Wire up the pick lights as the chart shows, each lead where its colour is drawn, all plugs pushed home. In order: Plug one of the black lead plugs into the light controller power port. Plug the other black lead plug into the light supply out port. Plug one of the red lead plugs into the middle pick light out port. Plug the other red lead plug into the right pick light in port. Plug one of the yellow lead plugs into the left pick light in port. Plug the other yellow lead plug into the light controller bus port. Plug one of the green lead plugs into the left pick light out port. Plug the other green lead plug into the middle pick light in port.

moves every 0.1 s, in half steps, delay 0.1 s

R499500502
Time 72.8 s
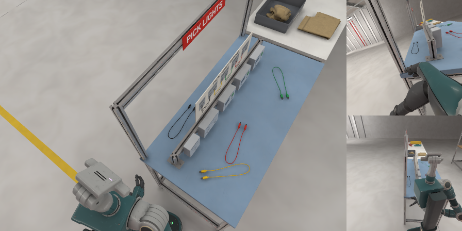C559 R407822327443553563569490572096t515488623i521606624m504606625r487607622l472604602e474802220

Rm500498500
Ri498500500m500481499r500489501l500498501
Ri496500500m500456485r500458494l502476507
Ri495500500m502445462r502437467l506446496
Rm502459456r503449447l507439468
Ri498500500m502482469r502476456l505461455
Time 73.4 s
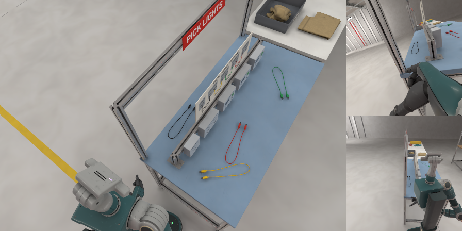C559 R407822327442553563569490572073t515488623i516605624m505548591r489543591l477550598e474802220

Rl501489465
Rm500499493r500500496l500501483
Rr500500498
Rr500501496l501500497 B500502499
B500508495
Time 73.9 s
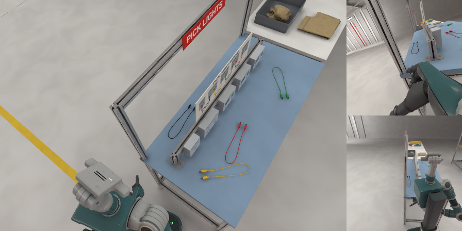C559 R407822327442553563569490572072t515488623i516605624m506544575r490540569l479539560e474802220

Rr500500498 B501516490
Rr500500499 B501525484
B502533480
B502541475
B503547472
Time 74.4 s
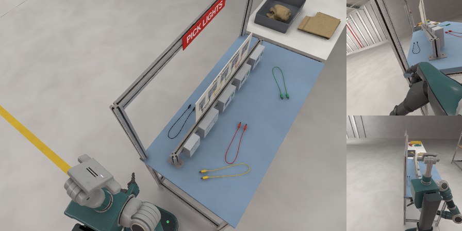C559 R397822334446553566573490567072t515488623i516605624m506544575r490540566l479539560e457803222

B503553468
B503557465
B504562461
B505565459
B505568458
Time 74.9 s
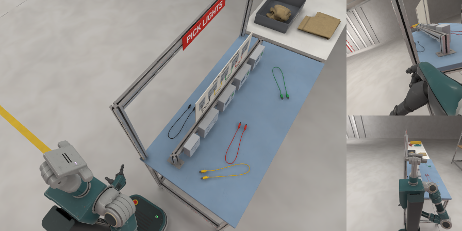C559 R378822349456553573582490557072t515488623i516605624m506544575r490540566l479539560e422802231

B505570457
B505571457
B505570457
B504569457
B504567458
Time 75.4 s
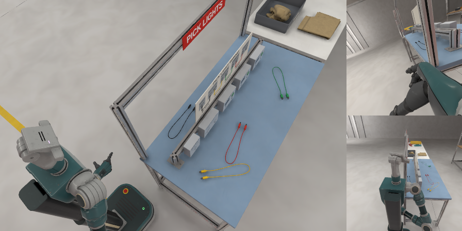C559 R357822372468553579590490543072t515488623i516605624m506544575r490540566l479539560e382802248

B504564461
B504559464
B504554466
B503548470
B502542474
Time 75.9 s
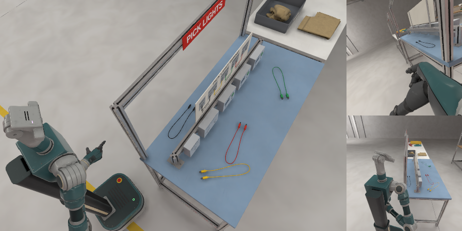C559 R344822391478553582594490531072t515488623i516605624m506544575r490540566l479539560e356802263

B502535478
B501528482
B501520488
B500512493
B501505498
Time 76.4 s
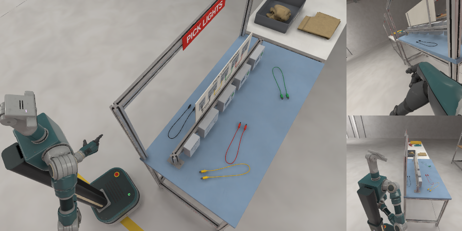C559 R338822403484553583596490525072t515488623i516605624m506544575r490540566l479539560e339802275

B503505500
B508512500
B514521499
B519529498
R499502510 B523536498
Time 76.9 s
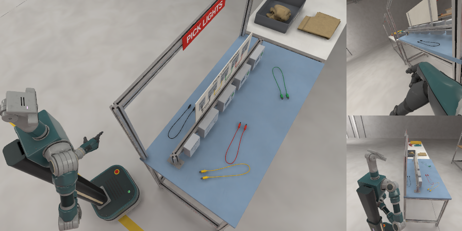C559 R337822411484553584596490525072t515488623i516605624m506543575r490540566l479539560e337803285

B527543498
B531548498
B534552498
B536555498
B537557498
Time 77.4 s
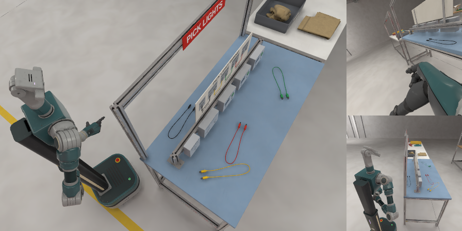C559 R335822442485553584597490524072t515488623i516605624m506544575r490540566l479539560e335803316

B538558498
B538559497
B538558497
B537556497
B534552498
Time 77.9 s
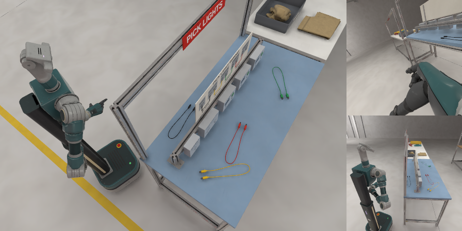C559 R334822480485553584597490523072t515488623i516605624m506544575r490540566l479539560e332802353

B531548498
B528544499
B525538499
B521531499
B516523498
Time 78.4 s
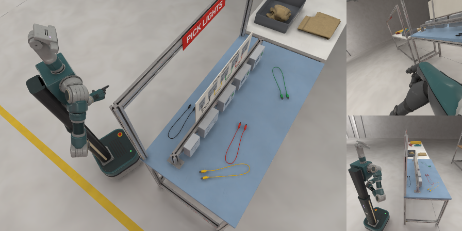C559 R333822504486553584597490523072t515488623i516605624m506544575r490540566l479539560e331802375

B510516499
B505508500
hold
hold
hold
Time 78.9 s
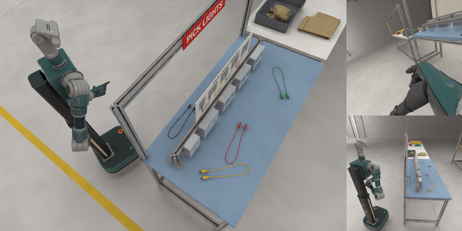C559 R333822511486553584597490522072t515488623i516605624m506544575r490540566l479539560e330802384

hold
hold
R520496505495502496500t500503501i500497501
R546492503490504492500t500509501i500492501
R575486505487508487500t500511501i500489501
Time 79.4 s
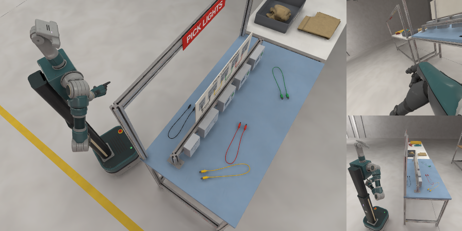C559 R337821511489556582597488521066t515491624i516602625m506543575r490540566l479539560e331803385

R593482507482510485500t500511500i500488499e529522521
R601480507480512485500t500509497i499487491e536528530
R602480506480512485500t500511491i500486484e537528534
R602482506480514485500t501513483i501489484e536528538
R601482503481516487500t500510486i501490491e538528543
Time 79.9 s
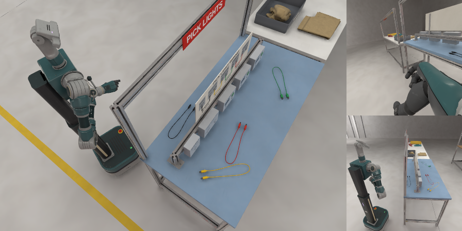C559 R364817511506569572596478514035t516511616i516579610m506543575r490540566l479539560e340810393

R601482501481516487500t500510490i501490497e542526544
R602484499481516489500t501511497i501495500e546524545
R602486497482518490500t501510499i500495500e548520546
R601486495484520492500t500503500i500496500e548516544
R601488490483520494500
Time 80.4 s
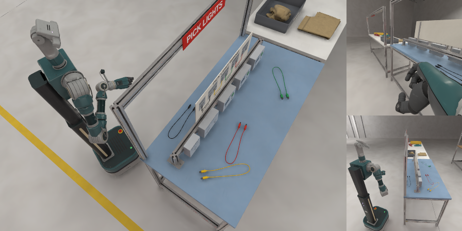C559 R393813510522579558595470503016t517525607i517569608m506543575r490540566l479539560e352816405

R599490488485520495500t500499500i500498500
R601492484485520495500t501502500
R600492482486522497500t500500499i500499500e553500531
R599496477488522498500t500503499i500496499m500500499r500500499l500500499e551496524
R599498471489522501500t500502500i500499500m501500500r500501500l500500499e547494518
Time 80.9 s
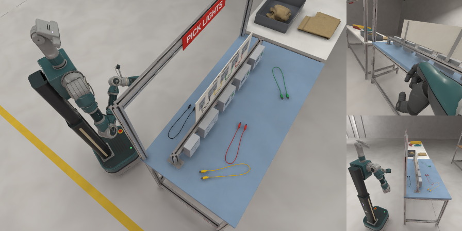C559 R421812505534584542594467490015t517525606i517566608m506543574r490540566l479539560e366816414

R595502465490522503500t500502500i500498499m500500499r500500499e542492513
R593504462494522504500i500502500m500500501r500500501l500500501e539490509
R591506457496522505500e535490504
R590508453498520506500e532488498
R588512448500520506500e530488493
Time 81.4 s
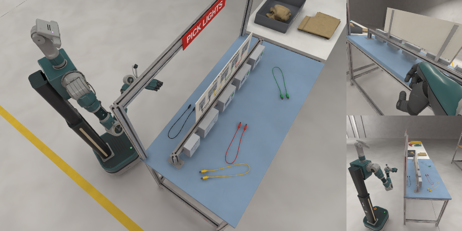C559 R447814494537588530592471473013t517527606i517567608m506543575r490540567l478539560e376814416

R585514443503520510500r500500499e527486490
R582516440505518510500e524486487
R579518436507516511500e520486484
R576520433509514510500e519486481
R577520431513512511500e518484479
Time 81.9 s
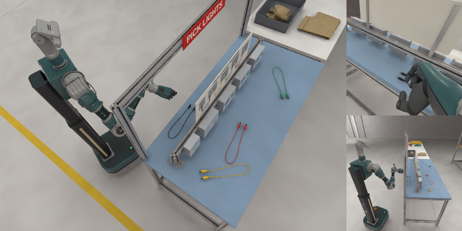C559 R470819477532590529589482458013t517527606i517567608m506543575r490540566l478539560e382810413

R573524430515512512500e518482479
R571524429516510510500
R560522436516508508500
R548516447515506505500
R535512461511502504500
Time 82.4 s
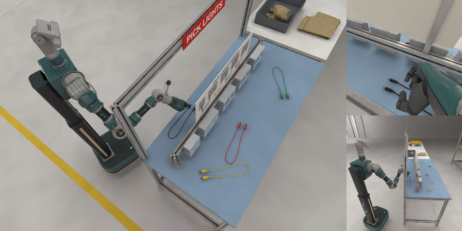C559 R488826460527588540586497449013t517527606i517567608m506543575r490540566l478539560e386806408

R524508472508502503500
R512504485
hold
hold
hold
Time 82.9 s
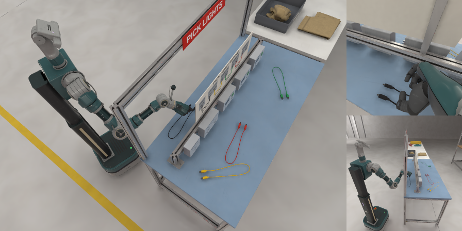C559 R491827456526587543586500449013t517527606i517567608m506543575r490540566l478539560e387805407

hold
hold
R496498501
hold
R496496501
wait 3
R500510513i500499500
